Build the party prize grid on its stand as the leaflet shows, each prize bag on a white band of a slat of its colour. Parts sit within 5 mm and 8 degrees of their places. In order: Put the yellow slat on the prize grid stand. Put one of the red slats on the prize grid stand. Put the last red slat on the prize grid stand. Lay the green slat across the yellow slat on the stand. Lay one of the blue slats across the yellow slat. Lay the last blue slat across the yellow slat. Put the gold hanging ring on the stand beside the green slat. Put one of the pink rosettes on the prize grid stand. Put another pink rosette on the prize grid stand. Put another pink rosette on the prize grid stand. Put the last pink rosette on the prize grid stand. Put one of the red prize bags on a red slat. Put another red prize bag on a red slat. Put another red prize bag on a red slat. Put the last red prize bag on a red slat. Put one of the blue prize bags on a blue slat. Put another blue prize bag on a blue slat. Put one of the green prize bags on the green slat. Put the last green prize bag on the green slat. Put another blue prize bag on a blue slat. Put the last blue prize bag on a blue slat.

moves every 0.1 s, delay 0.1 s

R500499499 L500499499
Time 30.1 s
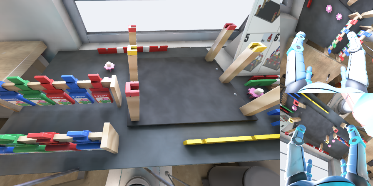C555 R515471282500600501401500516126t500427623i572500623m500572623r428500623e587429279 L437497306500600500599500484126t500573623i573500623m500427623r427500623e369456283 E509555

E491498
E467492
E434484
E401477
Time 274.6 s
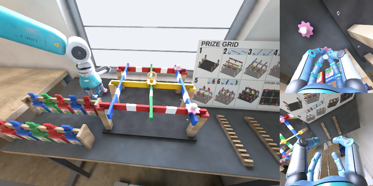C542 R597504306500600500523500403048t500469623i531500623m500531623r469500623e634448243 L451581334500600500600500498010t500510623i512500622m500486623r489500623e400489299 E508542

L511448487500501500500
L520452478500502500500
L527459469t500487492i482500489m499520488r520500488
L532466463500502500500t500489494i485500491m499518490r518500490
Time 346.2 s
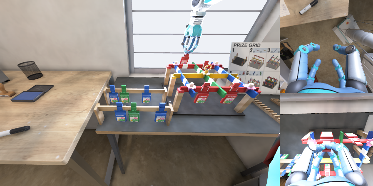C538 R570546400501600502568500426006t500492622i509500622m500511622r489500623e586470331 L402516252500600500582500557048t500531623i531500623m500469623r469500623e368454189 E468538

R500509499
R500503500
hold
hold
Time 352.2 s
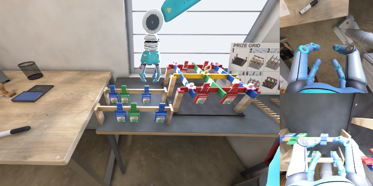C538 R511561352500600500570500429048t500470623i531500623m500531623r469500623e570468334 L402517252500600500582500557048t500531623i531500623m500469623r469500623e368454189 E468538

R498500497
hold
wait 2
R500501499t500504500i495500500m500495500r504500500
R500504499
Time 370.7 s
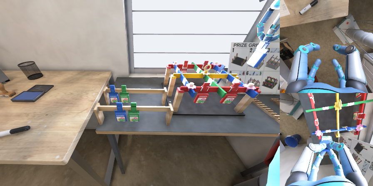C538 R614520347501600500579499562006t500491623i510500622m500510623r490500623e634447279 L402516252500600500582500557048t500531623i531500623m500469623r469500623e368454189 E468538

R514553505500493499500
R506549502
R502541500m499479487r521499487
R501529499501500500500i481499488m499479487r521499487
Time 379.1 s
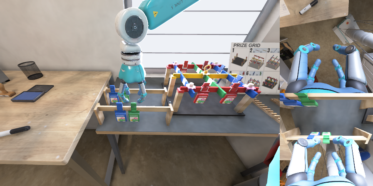C538 R494562320499600500570500428045t500471623i530500623m500530623r470500623e558475334 L402516252500600500582500557048t500531623i531500623m500469623r469500623e368454189 E468538

R500509500t500504500i495500500m500496500r505500500
R500511499t500504500i495500500m500496500r505500500
R501512499t500504500i495500500m500496500r505500500
R500510500t500504500i495500500m500496500r505500500
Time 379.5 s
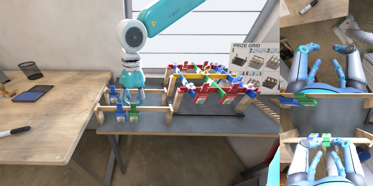C538 R494567320500600500570500428036t500476623i524500623m500525623r476500623e556477334 L402517252500600500582500557048t500531623i531500623m500469623r469500623e368454189 E468538

R500508500501499499500t500504500i495500500m500496500r505500500
R501505499t500504500i495500500m500496500r505500500
R501503499500500500500t500504500i495500500m500496500r505500500
Rt500504500i495500500m500496500r505500500
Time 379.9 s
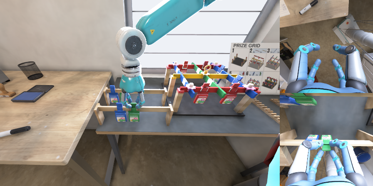C538 R494571321500600500570500429026t500481623i518500623m500521623r482500623e555480333 L402517252500600500582500557048t500531623i531500623m500469623r469500623e368454189 E468538

Rt500504500i495500500m500496500r505500500
R500499499t500504500i495500500m500496500r505500500
Rt500504500i495500500m500496500r505500500
Rt500504500i494500500m500496500r506500500
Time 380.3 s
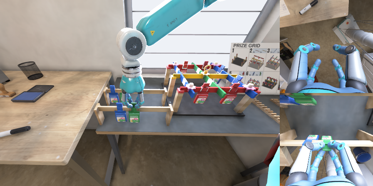C538 R494571321500600500570500429017t500486623i513500623m500516623r487500623e555480333 L402517252500600500582500557048t500531623i531500623m500469623r469500623e368454189 E468538

Rt500504500i494500499m500496500r504500499
Rt500499500i499500499m500495500r500500499
Rt500501500i497500499m500499500r503500499
Rt500507496i489500494m500492495r512500494
Rt500513493i480500489m500484490r520500489
R501498500t500516490i475500483m500479486r525500483
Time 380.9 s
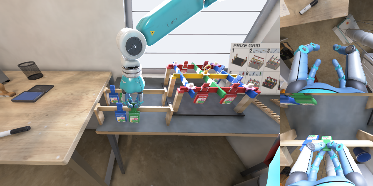C538 R494571321500600500570500429011t500488623i510500624m500512623r489500624e555480333 L402517252500600500582500557048t500531623i531500623m500469623r469500623e368454189 E468538

R501493499t500515491i476500484r524500484
R500487499t500514492m500481488
R500484499i477500485r523500485
R500482499
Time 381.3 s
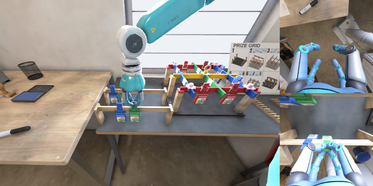C538 R494569320500600500570500429007t500490622i509500623m500511622r490500623e556479333 L402517252500600500582500557048t500531623i531500623m500469623r469500623e368454189 E468538

R500477496
R501469494
R501458493
R501449493
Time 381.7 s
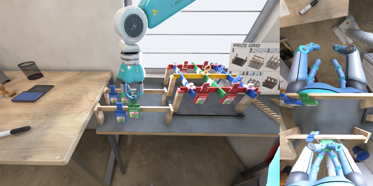C538 R494559319500600500570500429007t500490622i509500623m500511622r490500623e558473334 L402517252500600500582500557048t500531623i531500623m500469623r469500623e368454189 E468538

R505444496500497500500e510463498
R512444502500494500500e520465497
R528454508500487500500e535473495
R543468514500479500500e550481493
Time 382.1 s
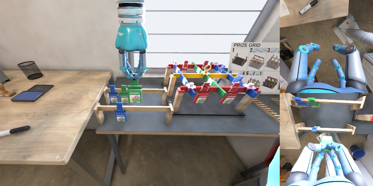C538 R496536318500600500573500431007t500490622i509500623m500511622r490500623e564458334 L402516252500600500582500557048t500531623i531500623m500469623r469500623e368454189 E468538

R553482516500475500500e557489489
R556491518500473500500e558493484
R557496518500472499500e556495480
R557496518500472499500e555494475
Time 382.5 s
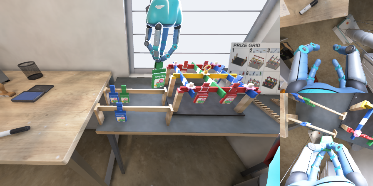C538 R517527325500600501592500461007t500490622i509500623m500511622r490500623e587452328 L402516252500600500582500557048t500531623i531500623m500469623r469500623e368454189 E468538

R557496518500472500500
R557496518500471500500
R557496518500471500500
R557496519500471500500
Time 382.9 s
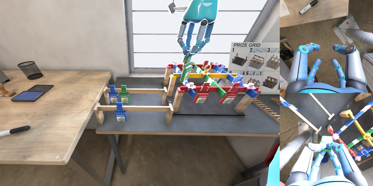C538 R542525333501600500600499501007t500490622i509500623m500511622r490500623e610450316 L402516252500600500582500557048t500531623i531500623m500469623r469500623e368454189 E468538

R556495519500472500500
R556496519500472499500
R556502519500472499500
R554510518500473500500
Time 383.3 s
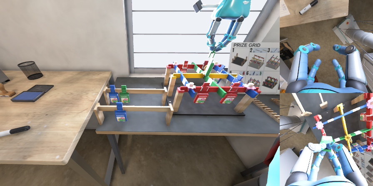C538 R567524341501600500591499542007t500490622i509500623m500511622r490500623e623448301 L402516252500600500582500557048t500531623i531500623m500469623r469500623e368454189 E468538

R545525515500477500500
R533539511501483500500
R519544507501490499500
R508541503500495499500
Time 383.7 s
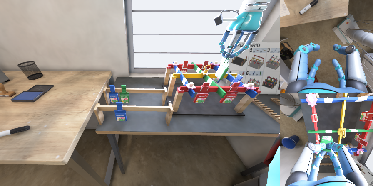C538 R587535348502600500572499569007t500490622i509500623m500511622r490500623e627449296 L402516252500600500582500557048t500531623i531500623m500469623r469500623e368454189 E468538

R502531500
R500519499
R500509499
R500503500
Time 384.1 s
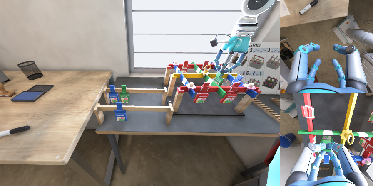C538 R589549348502600500569499573007t500490622i509500623m500511622r490500623e624452301 L402516252500600500582500557048t500531623i531500623m500469623r469500623e368454189 E468538

R500500500
hold
hold
R499499499
R497499500
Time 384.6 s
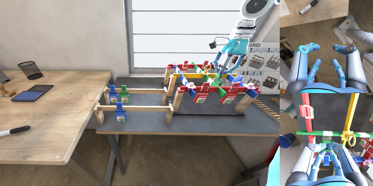C538 R589550348502600500569498572007t500490622i509500623m500511622r490500623e624453302 L402516252500600500582500557048t500531623i531500623m500469623r469500623e368454189 E468538

R495500500
R495500500
R495501500
R495501500
